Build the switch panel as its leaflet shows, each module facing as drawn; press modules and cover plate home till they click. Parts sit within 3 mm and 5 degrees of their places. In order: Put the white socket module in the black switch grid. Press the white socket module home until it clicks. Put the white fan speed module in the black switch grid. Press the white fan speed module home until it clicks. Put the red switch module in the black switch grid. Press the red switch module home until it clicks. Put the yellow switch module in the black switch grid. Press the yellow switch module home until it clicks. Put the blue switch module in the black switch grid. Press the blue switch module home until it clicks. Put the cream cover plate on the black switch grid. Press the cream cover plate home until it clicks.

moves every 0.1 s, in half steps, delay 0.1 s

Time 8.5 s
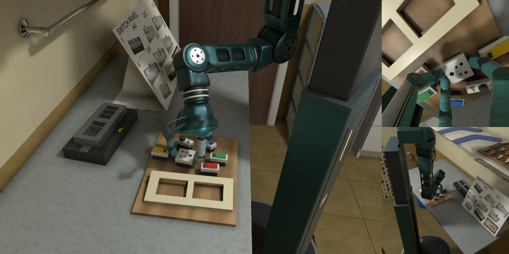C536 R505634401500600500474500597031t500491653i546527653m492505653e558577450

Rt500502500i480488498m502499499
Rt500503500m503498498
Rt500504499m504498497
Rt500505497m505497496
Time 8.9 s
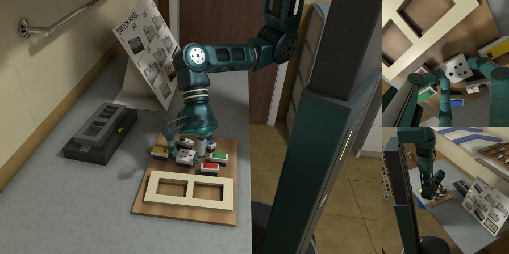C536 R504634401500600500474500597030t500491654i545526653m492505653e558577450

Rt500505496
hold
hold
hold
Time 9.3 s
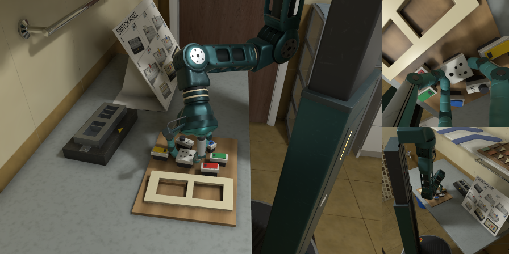C536 R504634401500600500474500597030t500491652i545526653m492505652e558577450

R500490500
R500480500
R500462500
R497450500500498500500
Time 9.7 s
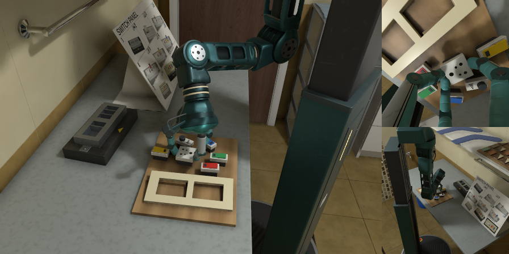C536 R505630401500600500474500597030t500491652i545526653m492505652e558577450

R491448502497490505500
R486458505495480512500
R477470510494468521500
R468482512495458528500
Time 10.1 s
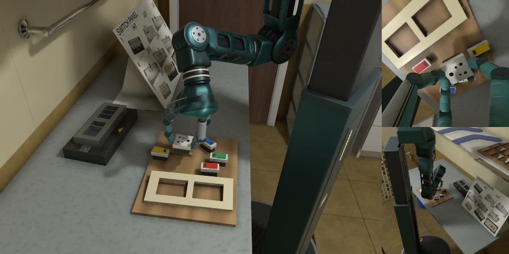C536 R502621401493600497465500594030t500491652i545526653m492505652e557577450

R462488512495454534500
R460492511497452537500
R461492513502452538500
R461494513506452537500
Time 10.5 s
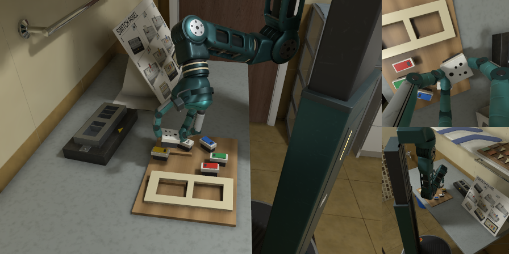C536 R494619404472595489437490577030t500491652i545526653m492505652e558577450

R460494511509452537500
R458496513510452539500
R458496513513454539500
R458496513517454538500
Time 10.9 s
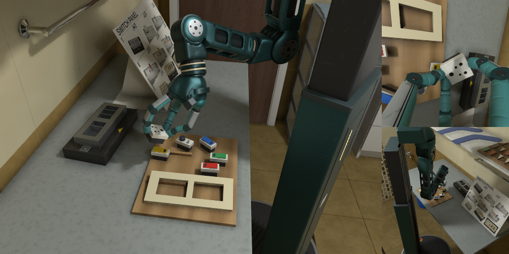C536 R485618406452586481421467551030t500491652i545526653m492505652e558577450

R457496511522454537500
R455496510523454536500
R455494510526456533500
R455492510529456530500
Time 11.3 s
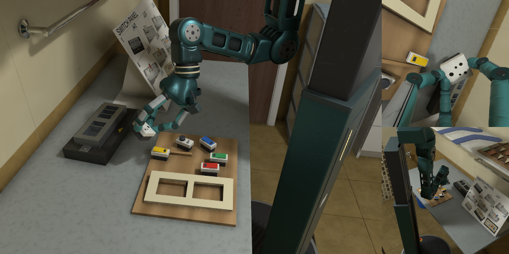C536 R475616408438575475421441517030t500491652i545526653m492505652e558577449

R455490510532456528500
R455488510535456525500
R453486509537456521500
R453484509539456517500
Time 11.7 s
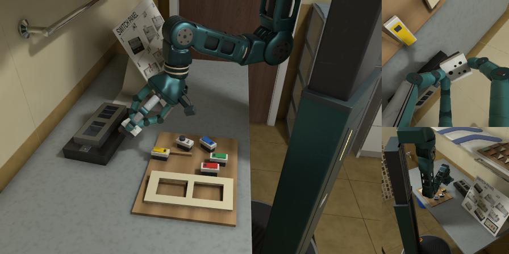C536 R466614411433569471435427478023t500493651i539522653m493504651e553577448

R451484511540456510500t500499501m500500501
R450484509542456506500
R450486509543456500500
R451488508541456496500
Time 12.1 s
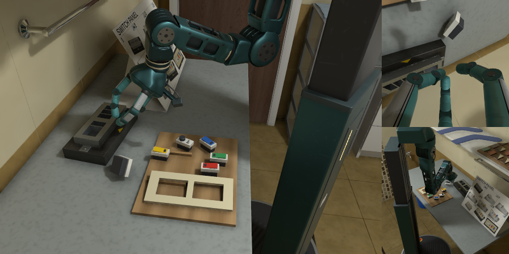C536 R456611413438573470453436440016t500491652i526515651m492504652e543576444

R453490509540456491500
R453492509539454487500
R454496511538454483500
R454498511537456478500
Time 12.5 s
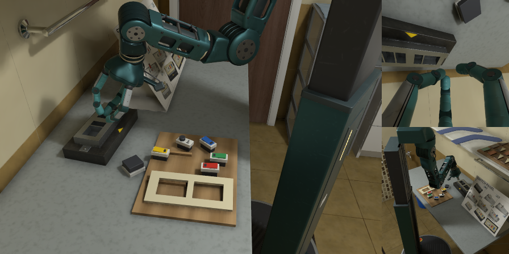C536 R445610415456587476477463410015t500491652i526515651m492504653e525572437

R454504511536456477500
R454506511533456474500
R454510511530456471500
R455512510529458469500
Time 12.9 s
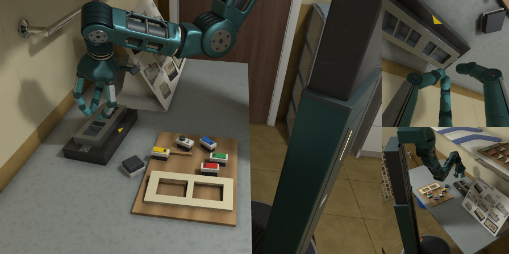C536 R437611418477596486499485401015t500491652i526515651m492504653e513566432

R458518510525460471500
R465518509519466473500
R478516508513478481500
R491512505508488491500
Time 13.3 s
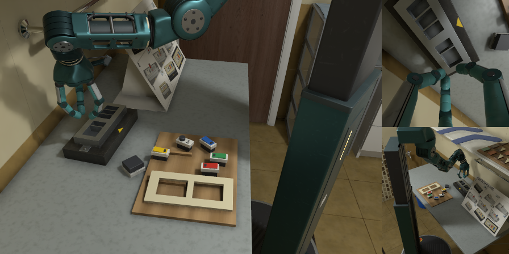C536 R430614420500600498524498403015t500491652i526515651m492504653e497553427

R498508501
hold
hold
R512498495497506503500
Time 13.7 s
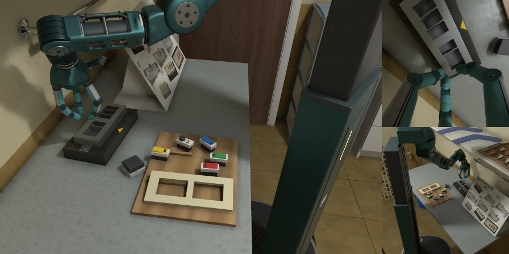C536 R429615420502600500527500404015t500491652i526515651m492504653e494550426

R526496488492514507500
R547492478485524513500
R564492470479530518500
R576500466475534520500
